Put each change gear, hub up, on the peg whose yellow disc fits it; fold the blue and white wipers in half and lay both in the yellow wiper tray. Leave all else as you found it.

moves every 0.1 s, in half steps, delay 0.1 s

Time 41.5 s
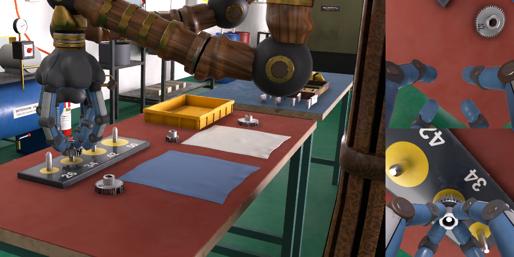C515 R424591540501600500458500409019t500480678i519500678m500518678r480500679e524502566 L442569475500600500541500591054t500537679i537500679m500463679r463500679e541526455

R504522500
R504510500
R502500502
hold
hold
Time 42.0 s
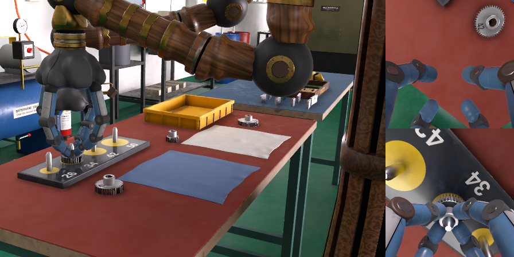C515 R424595540500600500458500409019t500479678i519500678m500518678r480500679e523502565 L442569475500600500541500591054t500537679i537500679m500463679r463500679e541526455

Rt500520488i472498482m500474483r530499481
R502498502t500507497i490499495m500490496r511499495
Rt500499500i501500500m500501500r499500500
R502496502t500499500m500501500r499500500
R504492502t500498499i501500499m500502499r498500499
R504484502t500498499i501500499m500502499r498500499
R504466502t500495499i506500499m500506499r494500499
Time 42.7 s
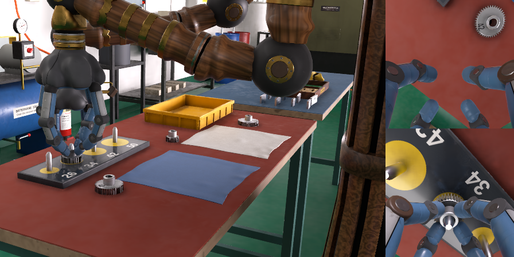C515 R424594540500600500458500409025t500477678i522500679m500521679r477500679e523502566 L442569475500600500541500591054t500537679i537500679m500463679r463500679e540526455

R502448500t500489501i514500500m500513500r488500500
R502440500t500488501i515500501m500514501r487500501
R504440500i510500501
R504454500
R504470502r498500500
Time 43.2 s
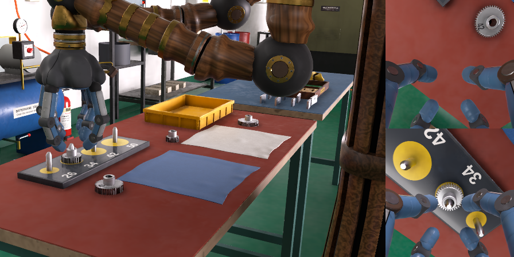C515 R424580540500600500458500409052t500464679i536500679m500535679r464500679e525503568 L442569475500600500541500591054t500537679i537500679m500463679r463500679e541526455

R502486502m500501500
hold
hold
R504498500
R504498502 L504498502
R510498518 L504500504
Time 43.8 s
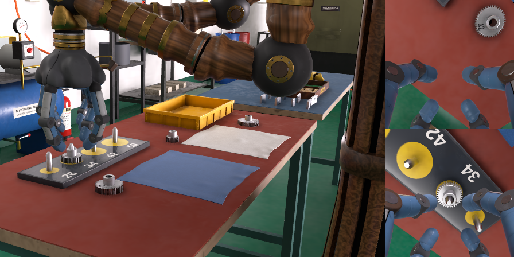C515 R424577540500600500458500409054t500463679i536500679m500537679r463500679e525503568 L442569475500600500541500591054t500537679i537500679m500463679r463500679e541526455

R520498536 L506502508
R530498560 L508502510
R538498582 L508502514
R544500594 L510504516
R546500598 L512508518
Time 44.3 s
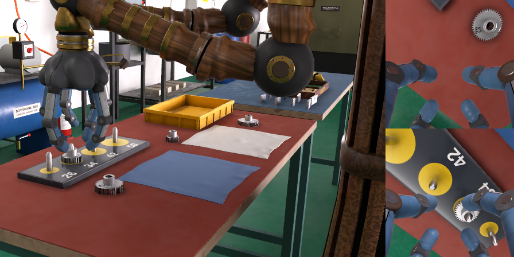C515 R431577555500600500458500409054t500463679i536500679m500537679r463500679e533508573 L443570478500600500541500591054t500537679i537500679m500463679r463500679e541526455

R548500598 L512510520
R548498598 L514510524
R546498598 L516512528
R544500600 L516514530
R546500600 L516514530
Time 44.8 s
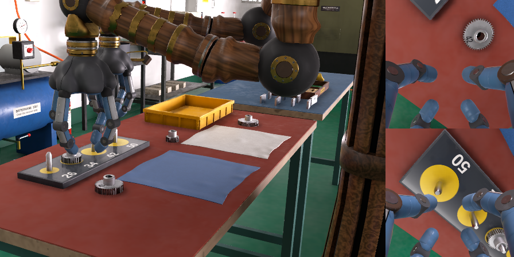C515 R443577582500600499459499409054t500463679i536500679m500537679r463500679e547515580 L446573484500600500541500591054t500537679i537500679m500463679r463500679e543526455

R546498598 L516512532
R546500598 L516512532
R546500598 L516514532
R548500598 L516514530
R546498596 L516514530
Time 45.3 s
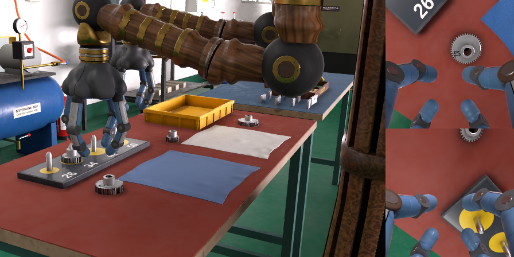C515 R456578609500600499459499409054t500463679i536500679m500537679r463500679e556518584 L450578493500600500541500591054t500537679i537500679m500463679r463500679e545526455

R546498596 L516514530
R546498598 L516516530500502502500
R546498598 L516520526
R546498596 L514524522
R546498596 L510526516
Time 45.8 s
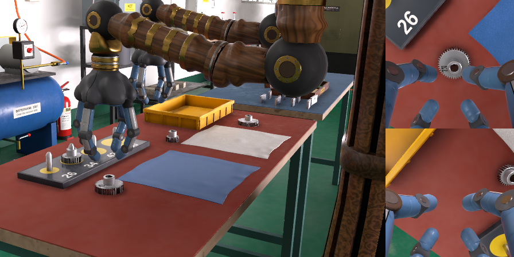C515 R469577637500600499459499409054t500463679i536500679m500537679r463500679e561518590 L454583501500600499542501591054t500537679i537500679m500463679r463500679e547526455

R546498596 L506524510
R544498596 L504524504
R544496596 L504522502
R544496592 L502518500
R540496584 L502514498
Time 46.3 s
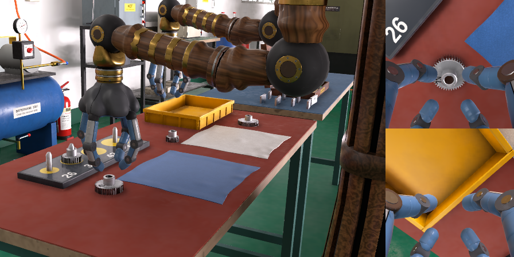C515 R481577664500600499458499409054t500463679i536500679m500537679r463500679e563516598 L455590504500600499542501591054t500537679i537500679m500463679r463500679e547526455

R532498564 L500510498
R522498544 L500508498
R512498518
R504496502
hold
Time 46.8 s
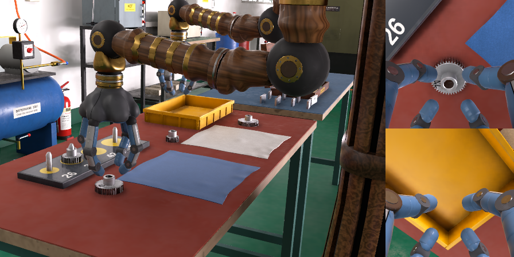C515 R487578677500600499459499409054t500463679i536500679m500537679r463500679e563514605 L455592504500600500542501591054t500537679i537500679m500463679r463500679e548526455

hold
hold
hold
R500498496
hold
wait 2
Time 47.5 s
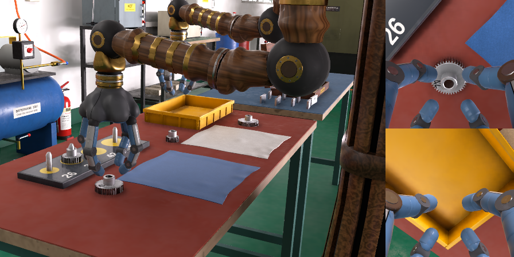C515 R487577676500600500458500409054t500463679i536500679m500537679r463500679e563514605 L455592504500600500542501591054t500537679i537500679m500463679r463500679e548526455

L500506496t500495500i495500500m500505500r505500500
L500514494
L500518496t500495500i494500500m500505500r506500500
L500520496t500495500i494500500m500506500r506500500
L500520496t500495500i494500500m500506500r506500500
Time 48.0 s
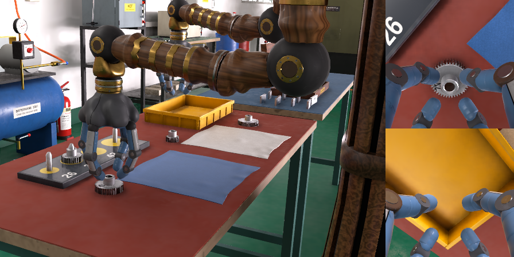C515 R487577676500600500458500409054t500463679i536500679m500537679r463500679e563514605 L455595503500600500542501591044t500531679i532500679m500468679r469500679e548526455

L502516498t500495500i494500500m500506500r506500500
L502510498t500495500i494500499m500506499r506500499
L502506498t500495500i494500499m500506499r506500499
Lt500495500i494500500m500506500r506500500
Lt500495500
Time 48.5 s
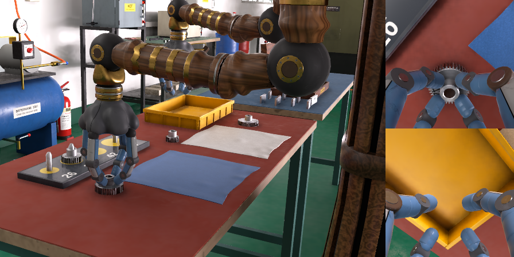C515 R487577676500600500458500409054t500463679i536500679m500537679r463500679e563514605 L455599503500600500542501591027t500523679i523500679m500477679r477500679e548526455

Lt500495500i495500500m500499500r500500501
Lt500496498i493500496m500507496r508500496
Lt500487492i479500487m500522487r522500487
Lt500482488i472500481m500530482r529500481
Li473500483m500528483r528500482
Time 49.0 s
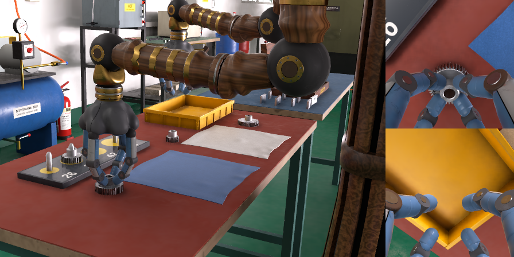C515 R487577676500600500458500409054t500463679i536500679m500537679r463500679e563514605 L455599503500600500542501591021t500519678i520500678m500479678r480500679e548526455

Lt500482489i472500482m500528483r529500482
Lt500483490i474500484m500526484r527500484
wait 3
L500496498
L500496496
hold
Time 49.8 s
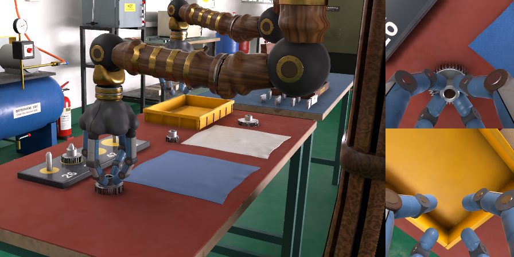C515 R487577676500600500458500409054t500463679i536500679m500537679r463500679e563514605 L455599503500600500542501591020t500519678i519500678m500480678r480500679e548526455

hold
hold
L502480498
L502462498
L500440498
L500420502t500481488i471499481m500530481r530500480
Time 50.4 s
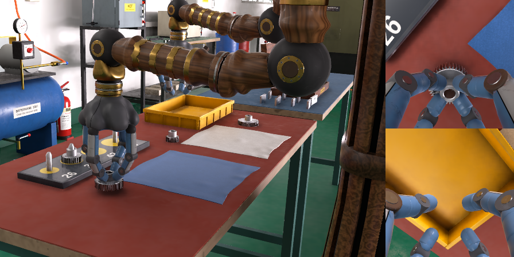C515 R487577676500600500458500409054t500463679i536500679m500537679r463500679e563514605 L455595503499600500542500591020t500519678i519500678m500480678r480500679e548526455

L492416520t500479486i467499477m500533478r534500476
L484428542500500498500t500476484i464499474m500536475r537499473
L476460566
R500498498 L470488584t500477485i465500475
L468500592
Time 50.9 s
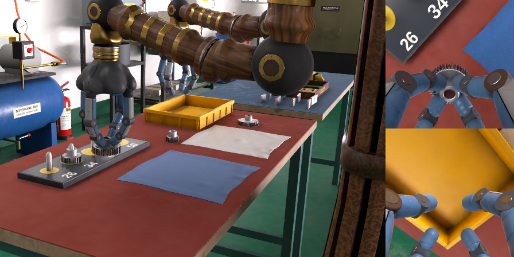C515 R487577676500600500458500409054t500463679i536500679m500537679r463500679e563514605 L452578512500600500542500591019t500519677i519499678m500480678r480500678e539526457

L466500590
L468502590
L470502590
L468500590
L466500590
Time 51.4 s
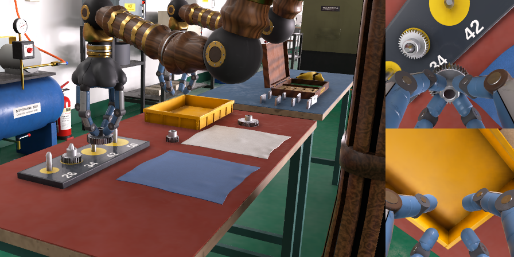C515 R487577676500600500458500409054t500463679i536500679m500537679r463500679e563514605 L443579538501600499542501591019t500519677i519499678m500480678r480500678e518523467

L470500586
L472500576
L480498558e452474534
L486496538
L494496516
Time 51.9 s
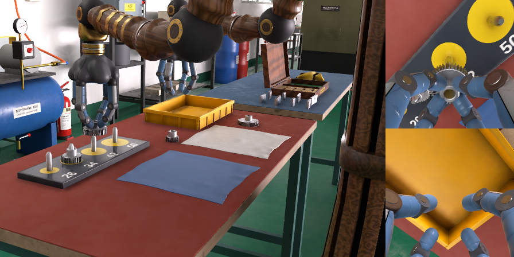C515 R487577677500600500458500409054t500463679i536500679m500537679r463500679e563514605 L435581560501600498542501591019t500519677i519499678m500480678r480500678e501515480

hold
hold
hold
hold
hold
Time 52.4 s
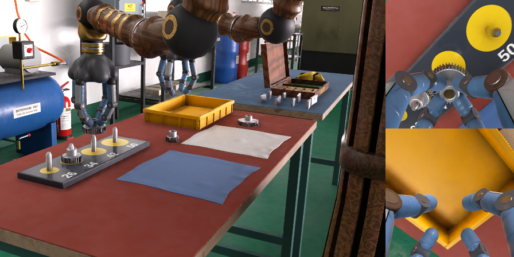C515 R487577676500600500458500409054t500463679i536500679m500537679r463500679e563514605 L434581562500600500542500591019t500519677i519499678m500480678r480500678e500514481

hold
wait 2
L500510496
L498524496
L500530496
L500530496
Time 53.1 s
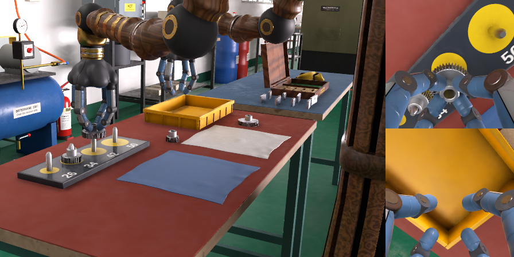C515 R487577676500600500458500409054t500463679i536500679m500537679r463500679e563514605 L434585562500600500542500591019t500519677i519499678m500480678r480500678e500514481

L502534496
L502534496
L502530498
L502524498
L502512498
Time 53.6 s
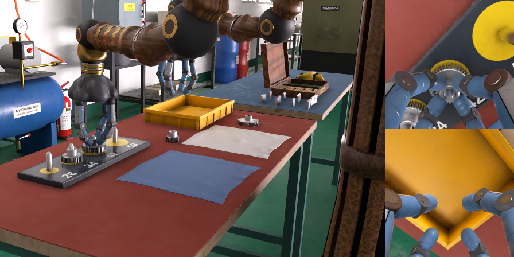C515 R487577676500600500458500409054t500463679i536500679m500537679r463500679e563514605 L434595562500600499542500591019t500519677i519499678m500480678r480500678e500514482

hold
Lr537498473
hold
L500504496t500482490i472500483m501528483r529498482
L500500496t500494497i490500495m500510495r511499495
L500498496t500501500i501500500m500499500r500501500
Lt500501500i501500500m500499500r499500500
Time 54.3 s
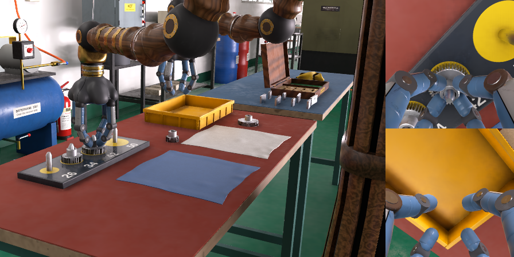C515 R487577676500600500458500409054t500463679i536500679m500537679r463500679e563514605 L434595562500600500542500591020t500519678i519500678m500480678r480500679e500514482

L502498498t500501499i502500499m500498499r499500499
L502494498t500502499i502500499r499500499
L502488498t500505500i506500500m500495500r495500500
Lt500513501i512500501m500488501r487500500
Lt500513501i513500501m500487501r486500500
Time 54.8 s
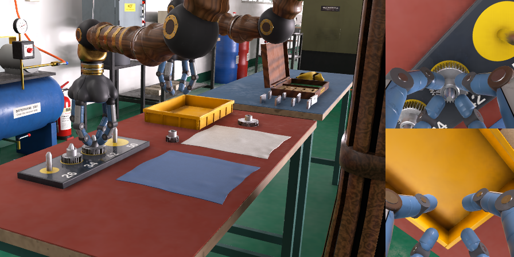C515 R487577676500600500458500409054t500463679i536500679m500537679r463500679e563514605 L434594562500600500542500591030t500525678i524500678m499475678r475500679e500514482

Li510500501r490500500
Lt500504500
R504498496 L500494496
R516498496 L502480496
R530500496 L504462498
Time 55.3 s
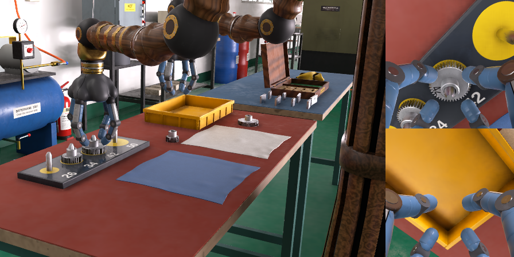C515 R488577676500600500458500409054t500463679i536500679m500537679r463500679e563514605 L434593562500600500542500591053t500536679i536500679m499464679r463500679e500514482

R552502494 L510438504
R570502494 L520426514
R584504494 L546448538
R590506494 L570482560
R594508494 L580502570e504492530
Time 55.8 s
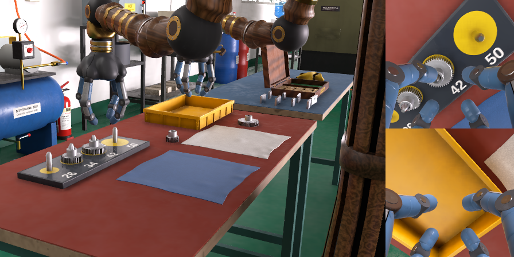C515 R505579675500600500458500409054t500463679i536500679m500537679r463500679e572519597 L441579568500600500542500591053t500536679i536500679m499463679r463500679e502514482

R592508494 L580506572
R592506494 L580506568
R592506492 L582504568
R592506492 L582504568
R592506494 L582504568
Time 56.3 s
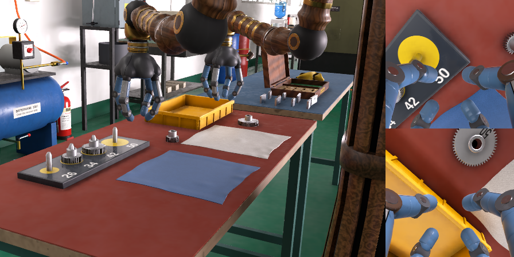C515 R531581674499600500459500409054t500463679i536500679m500537679r463500679e582523585 L463581588500600499542501591053t500536679i536500679m499463679r463500679e505513491

R594506494 L582504568
R590510492 L580508568
R572528494 L570524560
R550544496 L556538546
R526542496 L532542524
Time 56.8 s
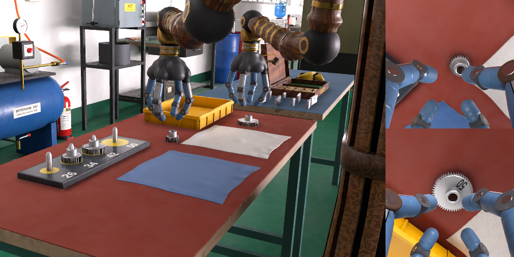C515 R553586673499600500458500409054t500463679i536500679m500537679r463500679e588525575 L484586606500600499542501591053t500536679i536500679m499463679r463500679e509508504

R510532498 L510538506
R502516496 L500522498
L500506496
R500496498
hold
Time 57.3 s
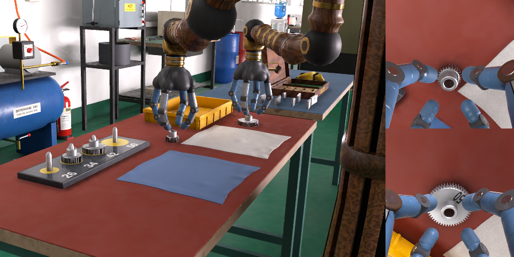C515 R555592672500600500458500409054t500463679i536500679m500537679r463500679e589526573 L487592608500600499542501591054t500536679i536500679m499463679r463500679e510507508

hold
hold
L500504498t500496500i495500500m501505500r505500500
L498510496
L500516496t500496500i494500500
L500518498t500496500i494500500m500505500r505500500
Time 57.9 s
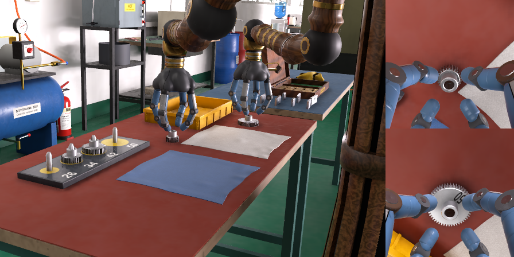C515 R555592673500600500458500409054t500463679i536500679m500537679r463500679e589526574 L487594608500600499542501591048t500534679i533500679m500466679r466500679e510507508

L500518498t500496500i494500500m500505500r505500500e492492506
L500514498t500496500i494500499m500505500r505500500
L500508498t500496500i494500499m500505500r505500500
L502504498t500496500i494500500m500505500r505500500
Lt500496500m500505500r505500500
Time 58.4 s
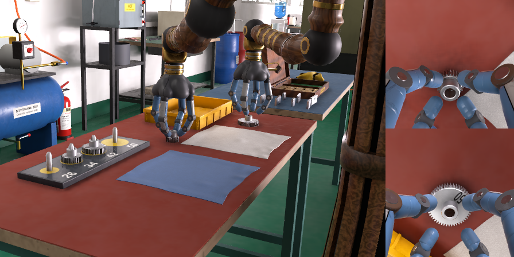C515 R555592673500600500458500409054t500463679i536500679m500537679r463500679e589525574 L487599608500600499542501591035t500528679i525500679m500473679r473500679e510506509

Lt500496500i495500500m500505500r505500500
Lt500496500i494500500m500505500r505500500
Lt500496500i499500499m500501499r506500499
Lt500495500m500500499r501500499
Lt500498500
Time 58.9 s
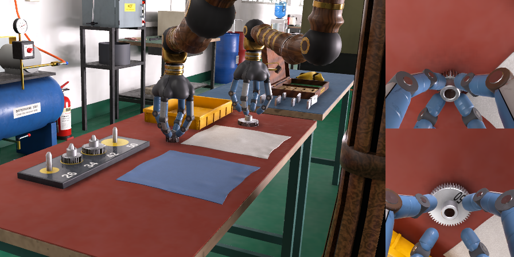C515 R555592672500600500458500409054t500463679i536500679m500537679r463500679e589525574 L486599608500600500542500591025t500522679i521500680m500478680r478500680e510506509

Lt500492495i482500492m500517492r516500492
Lt500483489i468500482m500531482r530500482
Lt500479486i465500477m500535478r534500478
Lt500483490i471499482m500527484r528499483
hold
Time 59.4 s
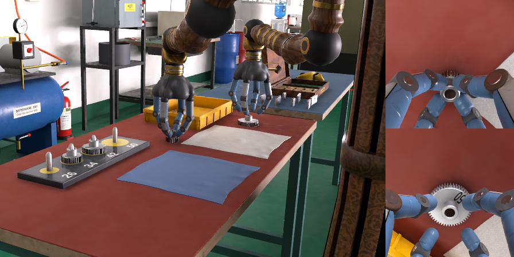C515 R555592673500600500458500409054t500463679i536500679m500537679r463500679e589526574 L486599608500600500542500591020t500519678i519500679m500480678r480501679e510506509

hold
hold
L502496498
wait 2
L500496496
hold
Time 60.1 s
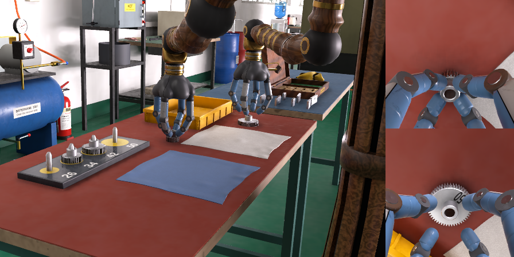C515 R555592673500600500458500409054t500463679i536500679m500537679r463500679e589526574 L487599608500600500542500591020t500519678i519500679m500480678r480500679e510506509

L500488498
L502472498
L502448498
L502424498
L492416486t500481488i468498479m499530481r531500480
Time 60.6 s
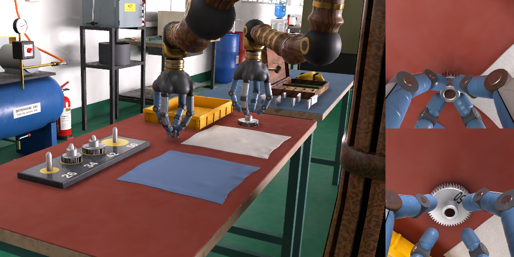C515 R555593673500600500458500409054t500463679i536500679m500537679r463500679e589526574 L487593608500600500542500591020t500519678i519500679m500480678r480500679e510507507

L474426464t500478486i465498476m499534478r535500477
L456450444t500476484i462498473m499537475r538500474
L442478426
L438496418
L438502416
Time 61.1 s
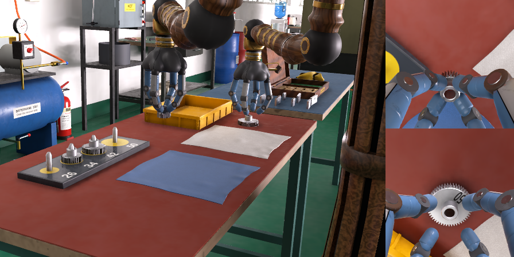C515 R555592673500600500458500409054t500463679i536500679m500537679r463500679e589525574 L478577598500600500542500591019t500519678i519500679m500480679r480501679e509511497

L436502418
L436502418e494512456
L436500418e494510458
L436502416e498510462
L436502418e498508466
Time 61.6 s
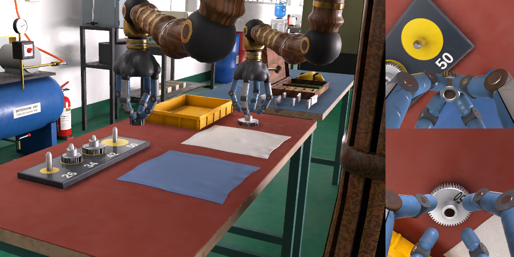C515 R555592673500600500458500409054t500463679i536500679m500537679r463500679e589525574 L460578576500600500542500591019t500519677i519500679m500480679r480500679e509517483

L436502418
L436500418
L438500418
L438500418
L436500418
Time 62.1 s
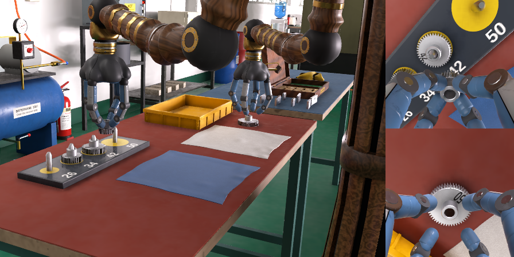C515 R555592672500600500458500409054t500463679i536500679m500537679r463500679e589525574 L442579554500600500542500591019t500519677i519500679m500480679r480500679e509519474

L436502418
L438502418
L440500420
L442498426
L450500438
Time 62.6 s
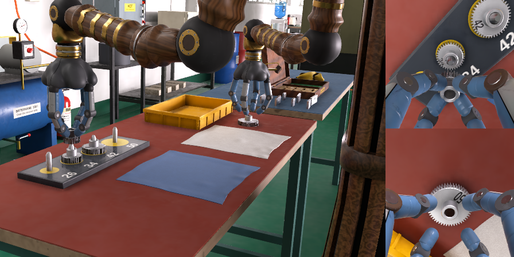C515 R555592672500600500458500409054t500463679i536500679m500537679r463500679e589525574 L424580532501600500542500591019t500519677i519500679m500480679r480500679e507519469

L464500454
L480498472
L494496486
hold
hold
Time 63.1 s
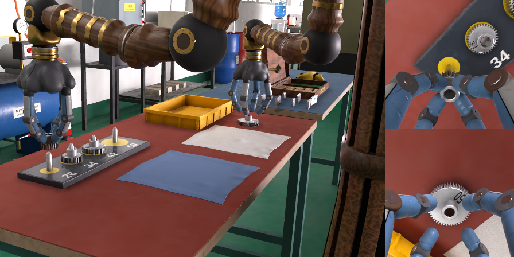C515 R555592672500600500458500409054t500463679i536500679m500537679r463500679e589525574 L415580521500600500542500591019t500519677i519500679m500480679r480500679e504518467

hold
hold
Lm500537474r537499474
L500500500
hold
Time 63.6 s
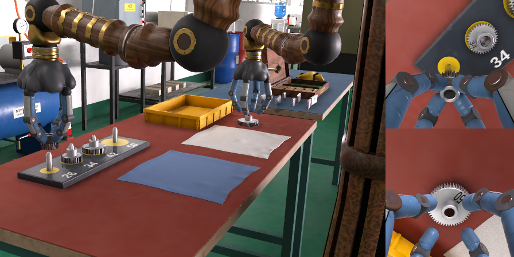C515 R555592672500600500458500409054t500463679i536500679m500537679r463500679e589525574 L415580521500600500542500591019t500519677i519500679m500480679r480500679e504518467

hold
hold
L500510496
L500522494
L500530496
L500534498
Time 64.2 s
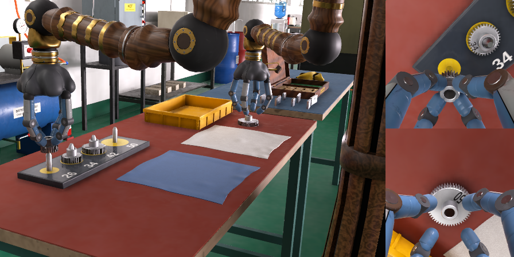C515 R555592672500600500458500409054t500463679i536500679m500537679r463500679e589525574 L415583521500600500542500591019t500519677i519500679m500480679r480500679e504518467

L502536498
L502536498
L502532498
L502526498
L502514498
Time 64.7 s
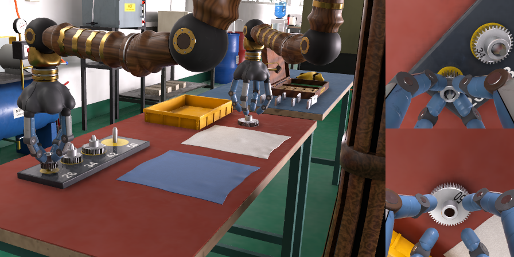C515 R555592672500600500458500409054t500463679i536500679m500537679r463500679e589525574 L415594521500600499542500591019t500519677i519500679m500480679r480500679e504518467

hold
Li462497473
hold
Lt500482489i470498481m500529482r529500482
L502500496t500494497i489499495m500511495r511500495
L502498496t500501500i501500500m500499500r499500500
L502498498t500501500m500499500
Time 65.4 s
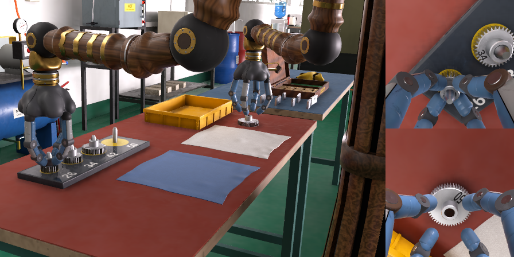C515 R555592672500600500458500409054t500463679i536500679m500537679r463500679e589525574 L415595521500600500542500591020t500519678i519500679m500480679r479500679e504518467

L502498498t500501499i501500499m500498499r499500499
L502492498t500502499i501500499m500498499r498500499
L502484498t500506499i507500499m500495499r494500499
L502466496t500512501i514500499m500489500r488500500
L500450496t500513502i516500500m500487501r487500501
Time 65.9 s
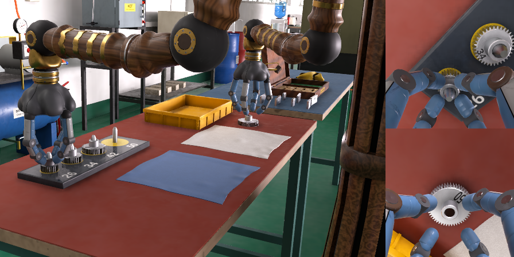C515 R555592672500600500458500409054t500463679i536500679m500537679r463500679e589525574 L415593521500600500542500591028t500523677i523500679m500476678r476500678e504518467

L500440498i511500501e488496496
L500440500
L500454498i501500500
L502470498
L502486498
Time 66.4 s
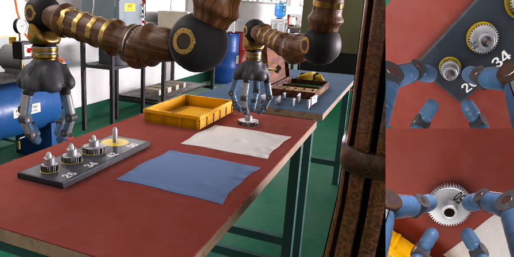C515 R555592672500600500458500409054t500463679i536500679m500537679r463500679e589525574 L415579521500600500542500591053t500536679i537500679m500463679r463500679e504518466

hold
hold
R502504498t500505500i495500500m500495500r506500500
R500510498
R500516498t500505500i495500500m500495500
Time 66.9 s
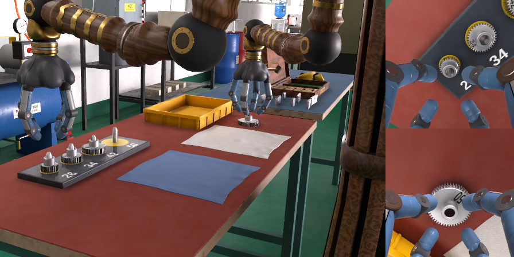C515 R555593673500600500458500409053t500464679i536500679m500536679r464500679e589525574 L415578521500600500542500591054t500536679i537500679m500463679r463500679e503518466

R500520496t500505500i494500500m500495500r506500500 L500498498
R502518496t500505500i494500500m500495500r506500500
R502514498t500505500i494500500m500495500r506500500
R502510498t500505500i494500500m500495500r506500500
R500504498t500505500i494500500m500495500r506500500
